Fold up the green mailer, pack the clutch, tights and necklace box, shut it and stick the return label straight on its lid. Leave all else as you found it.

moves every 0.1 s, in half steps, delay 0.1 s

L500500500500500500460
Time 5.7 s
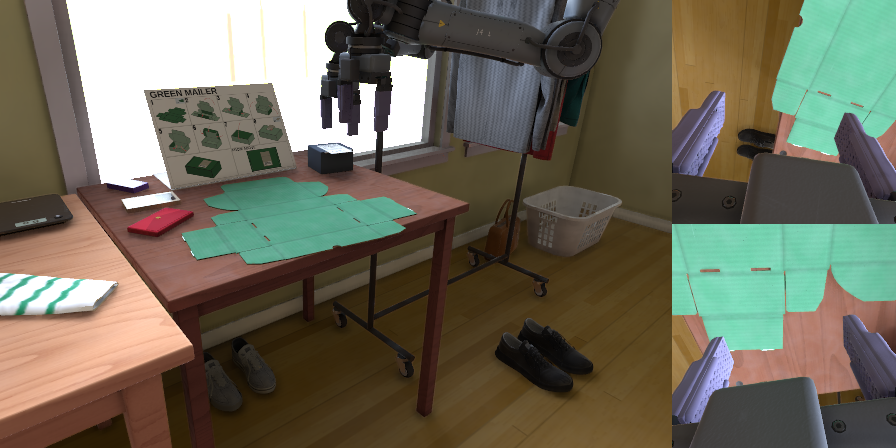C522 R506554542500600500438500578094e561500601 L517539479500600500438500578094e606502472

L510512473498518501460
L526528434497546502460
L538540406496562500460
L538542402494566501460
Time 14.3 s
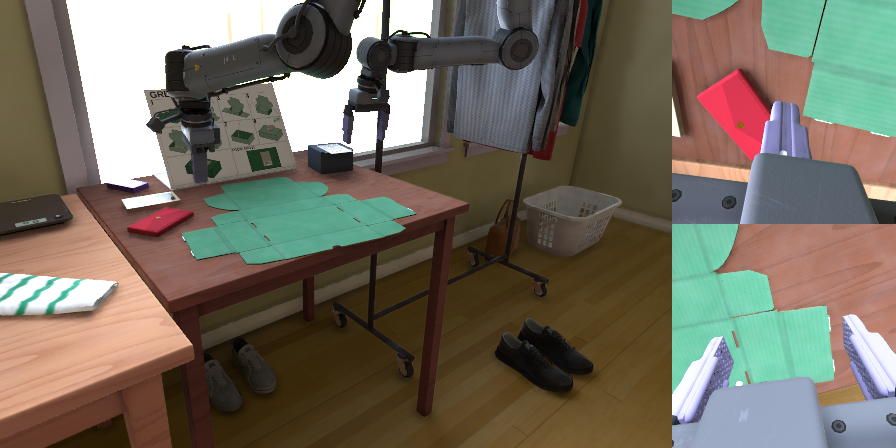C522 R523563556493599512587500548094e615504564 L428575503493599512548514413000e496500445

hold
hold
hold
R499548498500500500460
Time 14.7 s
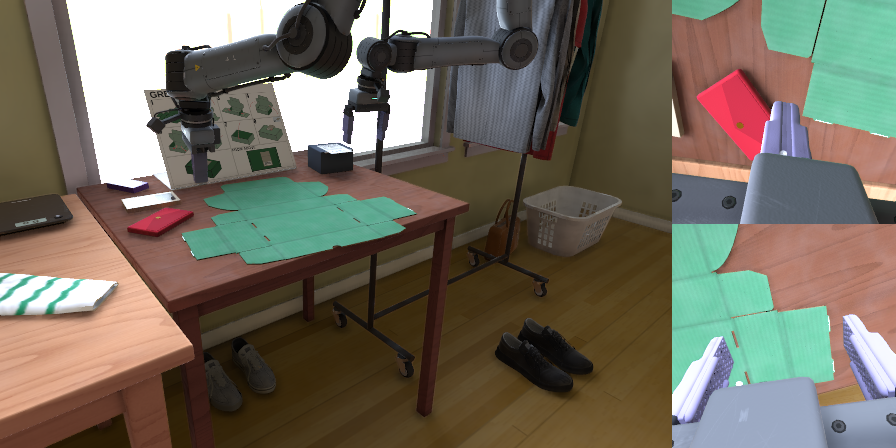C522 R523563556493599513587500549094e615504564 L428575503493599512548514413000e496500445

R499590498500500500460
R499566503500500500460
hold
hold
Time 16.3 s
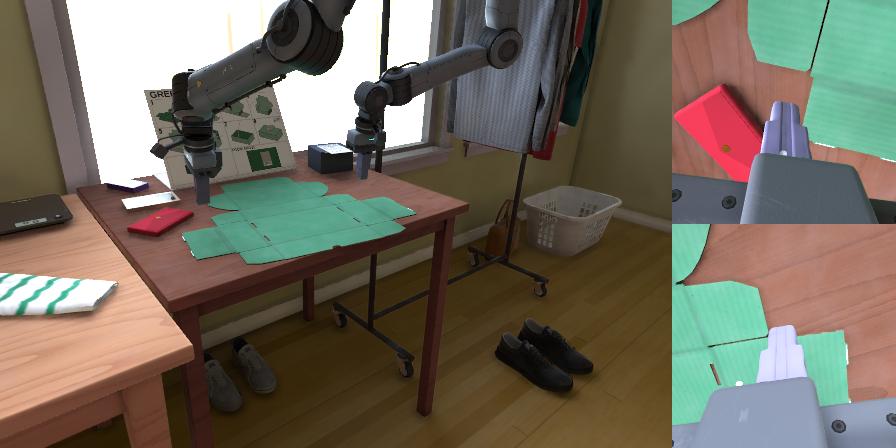C522 R522591556493599513587500549000e608503572 L428591503494599512548514413000e492498445

R499562503 L500562500
R500548500 L500548500
R500534500e483500503 L500534500
R500518500 L500518500
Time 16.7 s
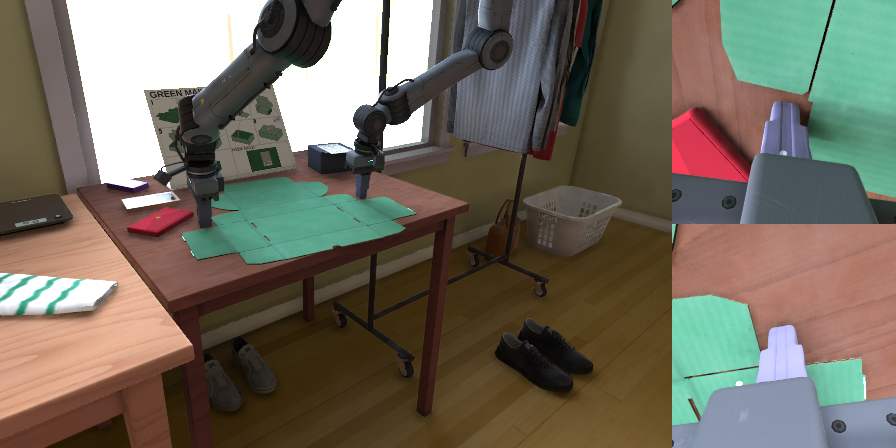C522 R522603557493599513587500548000e602504571 L428603503494599512548514413000e487496452

R500518500
hold
hold
R502510496501498502500 L504510495501498502500
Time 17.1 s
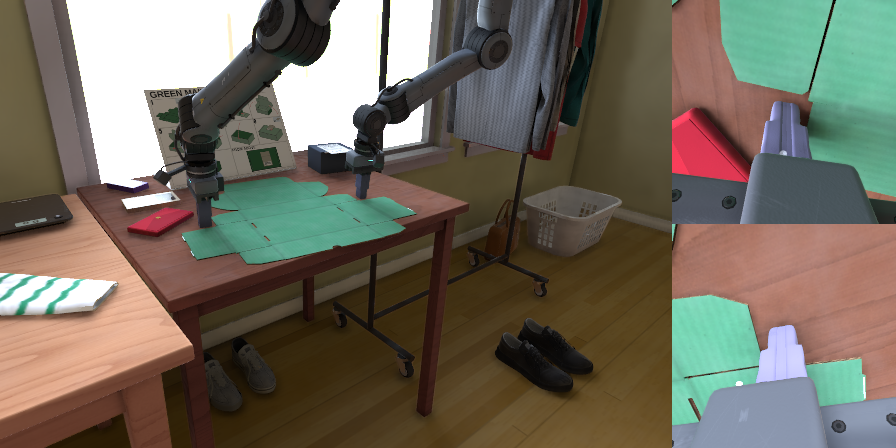C522 R522603557494599512587500549000e601504571 L428603503494599511548513413000e487495453

R507502492 L509504488
R511500482501498502500 L514502480
R516500472 L520502470
R521500465 L523502464
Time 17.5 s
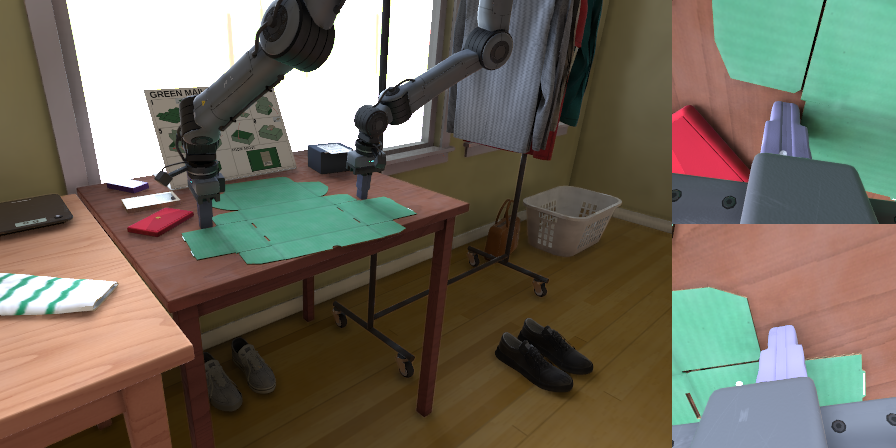C522 R523603555493599512587500550000e602504572 L429603501493599512549514414000e489497450

R524500463 L524502458
R526502457 L527502454e533510458
R522500459 L525502455
R514500473 L516502472
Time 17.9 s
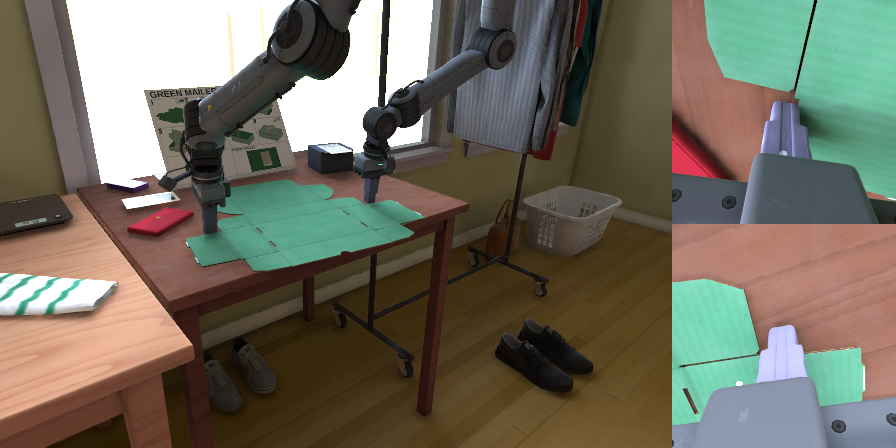C522 R528603547493599513587500550000e604504571 L434603492493599512549514414000e495499441

R506502490 L507502489
hold
hold
R497466506 L503466505500500500500
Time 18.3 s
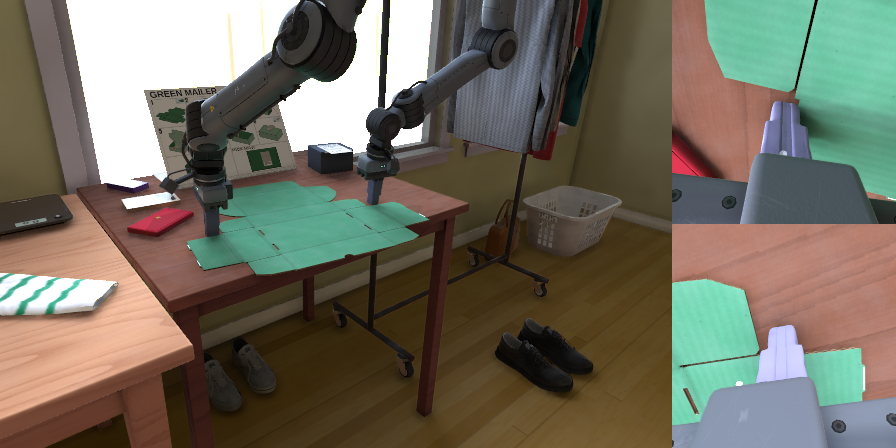C522 R530603544493599512587500550000e605504571 L435603489493599512549514414000e497500438

R494430510 L512434509502500499540
R492418514 L546442503504500502540
R487424517498500504500 L582466494506500503540
R474436527493500511500 L608484486506500503540e592506435
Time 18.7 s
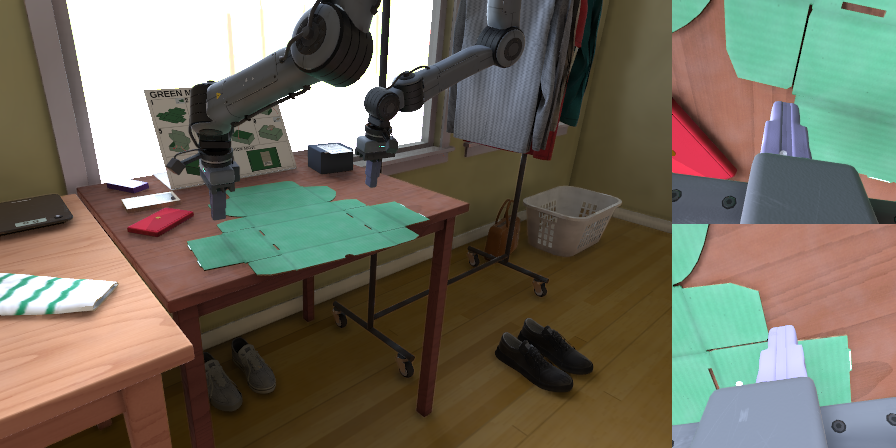C522 R527589547492599512587501550000e610503572 L442592490492599514548516414000e503501432

R458452543488500519500e530498487 L609492485507498505540e591498433
R443476557483498526500e519500482 L610496487509500504540e584486430
R436498561480498530500 L609496485509500504540e574478432
R430510559480500533500 L608494483507500505540e567470433
